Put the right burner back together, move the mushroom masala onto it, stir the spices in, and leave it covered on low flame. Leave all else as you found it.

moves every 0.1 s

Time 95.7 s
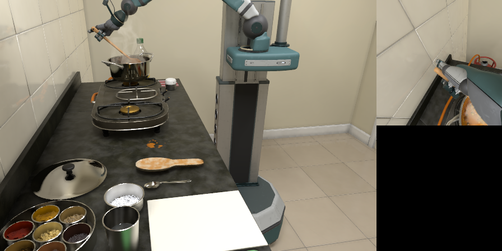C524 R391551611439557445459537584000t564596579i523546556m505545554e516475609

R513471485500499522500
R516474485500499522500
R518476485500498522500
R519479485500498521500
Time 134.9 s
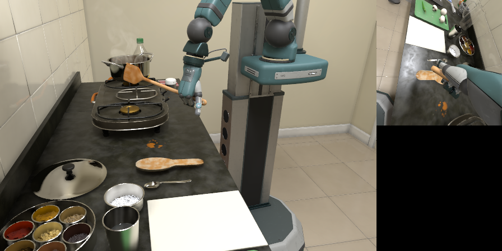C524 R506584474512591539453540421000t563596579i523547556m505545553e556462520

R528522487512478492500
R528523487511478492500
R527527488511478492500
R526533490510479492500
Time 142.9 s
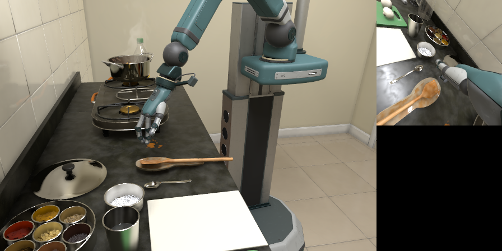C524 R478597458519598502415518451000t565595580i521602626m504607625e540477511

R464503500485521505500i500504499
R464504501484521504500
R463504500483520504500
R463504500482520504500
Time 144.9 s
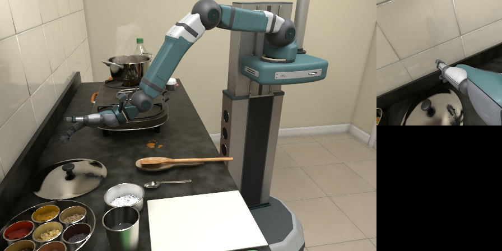C524 R418603453466547418408500539000t565595580i521605624m504607625e516515513

hold
hold
hold
Rt507491506i499500500m500493500
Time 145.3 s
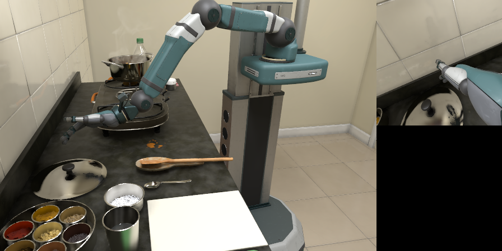C524 R418603453466547419408500539000t565595580i521605624m504607625e516515513

Rt511463524i497500500m500467495
Rt495432540i496500500m501444473
Rt458411538i495500499m502447457
Rt447425523m502469459
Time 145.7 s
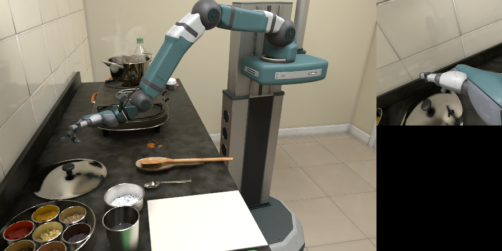C524 R418603453466547419408500539028t564537618i517605624m505554602e516515513

hold
Rt479477497m500497491
Rt489491497i500504499m500499494
Rt492496499
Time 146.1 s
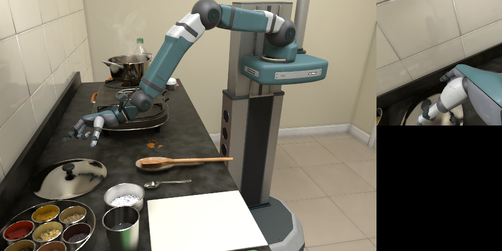C524 R418603453466547419408500539068t520489624i515602625m506543577e516515513

R500501500t495504501i500496501
R498509495t498516501i500487501
R496518488500499500500t499511501
R495525484500498500500t500511500
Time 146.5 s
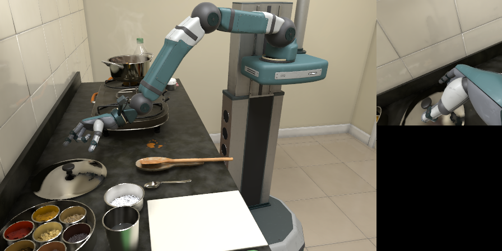C524 R417606451467547418407500538052t515500625i515591626m506543575e515520512

R494525483t500508499i500493499
R494521484500498500500t500511500i500490500
R494516484t500511500i500489500
R494511485500498500500t500501500i500499500
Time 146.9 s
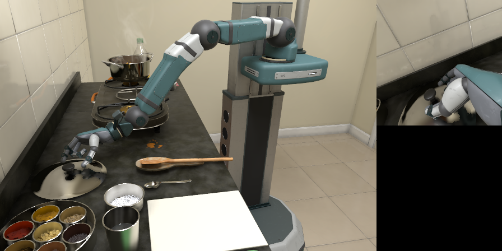C524 R415615444469547418407500536037t515510625i515582626m506543575e515533509

R495509486t500506500i500495500m500500499
R496505491t500502500m500501500
Rm500501500
Rt500503500m500500501
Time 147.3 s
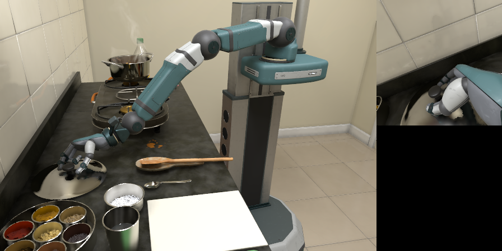C524 R413617440470547417406500534032t515514625i515577626m506544574e516539508

Rt500504499i500495499m500500499
R500500500t500502500i500499500m500499500
Rt500504499i500495499m500500499
Rt500504500i500496500m500500501
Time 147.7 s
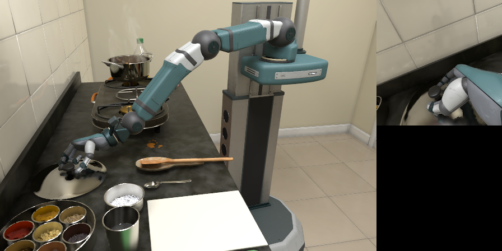C524 R413617440470547417406500534027t515517624i515575625m506543574e516540508

Ri500495500
Rt500504500
Rt500504500i500496500
Ri500495500
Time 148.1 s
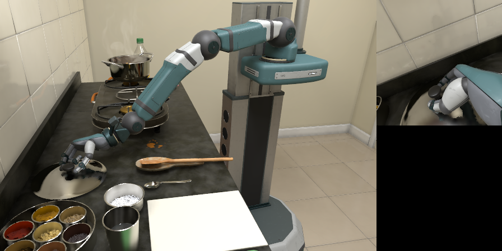C524 R413617440470547417406500534021t516521624i515570625m506543575e516539508

Rt500503500
Rt500503500i500496500
Rt500503500i500495500
Rt500503500i500495500
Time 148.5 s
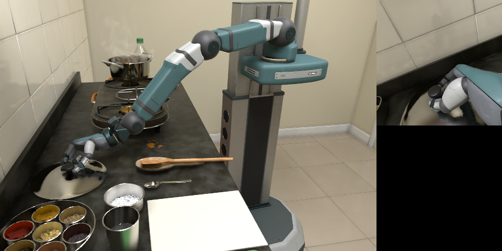C524 R413617440470547417406500534014t516525624i516565626m506544575e516539508

Rt499504500i499500500
hold
Rt500504500
Rt500504500i500501500
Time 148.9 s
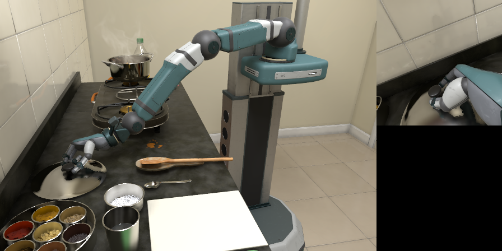C524 R413617440470547417406500534011t515528624i515564625m506544575e516540508

Rt501502499i501495499m500500499
Rt500505498i501492498m500500497
hold
Rt501505499m500500497
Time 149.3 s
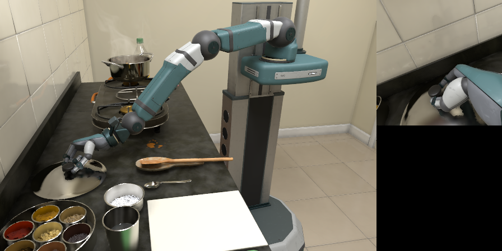C524 R413618440470547417406500534006t514531623i516560625m506544573e516540508

Rm500500497
Ri501496499m500500497
Rm500500497
Rm500500497
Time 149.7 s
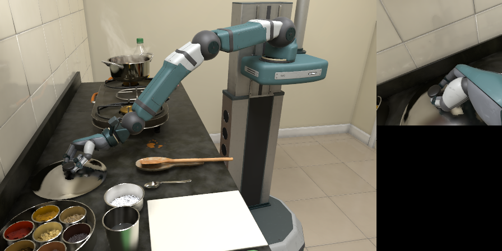C524 R413617440470547417406500534005t515532623i516560625m506544569e516540508

R501494500t500504499m500500497
R501484500m500500497
R503472501499500501500
R508461502498500501500t501505499i500495499m500500497
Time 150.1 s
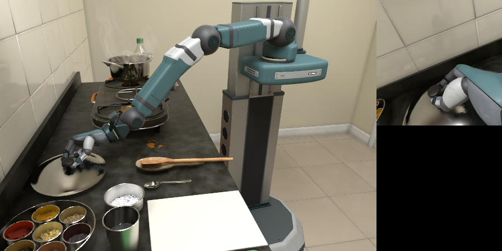C524 R414612440470547417406500534005t514532623i516560625m506544566e516533508

R514454503497500501500t502506499i501493498
R518449503496500502500t502508498i501491497m500501498
R519447503495500502500t502510498i502490497
R520447502495500502500t502511497i502489497m500501499
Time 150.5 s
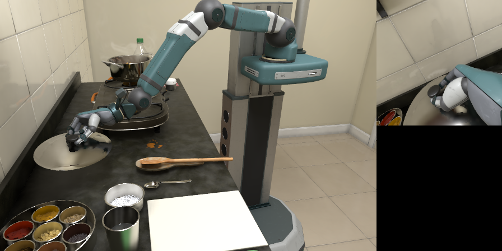C524 R420592441468541415406499535005t515532624i516559624m506545564e519512509

R523448502495500501500t502513496i502488496
R528450503495499501500
R534454504496499501500t502514496i502486495
R539459505497498501500
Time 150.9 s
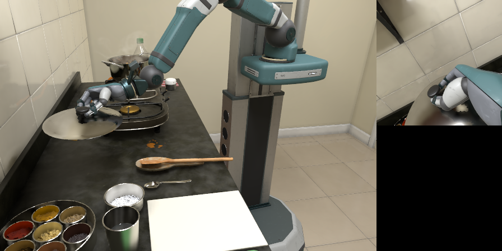C524 R428574443468536412406500534004t515533623i516558625m506545563e526492512

R544465506498497501500
R549472506498497500500
R552478507499496500500
R554482507500496500500
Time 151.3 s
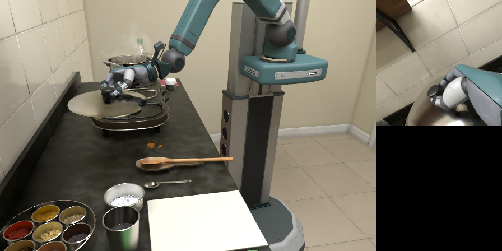C524 R449560446471533410405500531004t514533624i516558625m506545563e538477516

R555484507500496500500
R555485506500495500500
R550487506500495500500
R541490505500496500500
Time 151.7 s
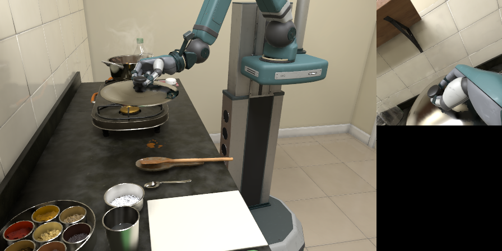C524 R470554449476533409403500525004t514533624i516558625m506545563e549466520

R528493502
R514497500
hold
hold
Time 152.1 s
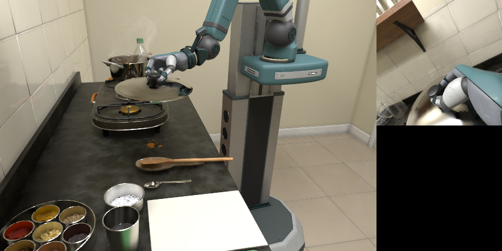C524 R478552450478533408403500523004t514533624i516558625m506545563e553463521

R501499499500500500500
B499500499
B493500498
B485500495
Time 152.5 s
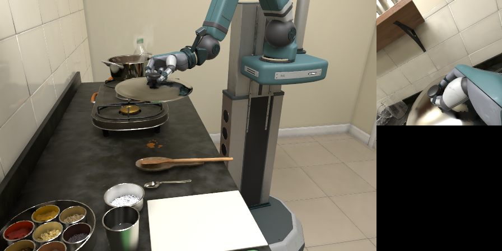C524 R477552451478533408403500523004t514533624i516558625m506545563e553463522

B476500492
B468500489
B460501486
B453501483
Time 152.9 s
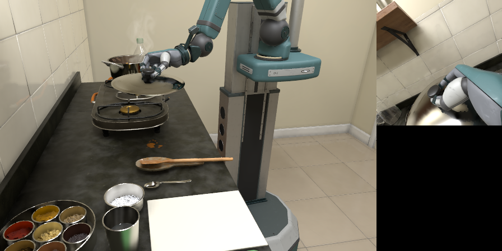C524 R471552466476533409403500526004t514533624i516558625m506545563e548463535

B447501482
B441501482
B436501479
B431501477
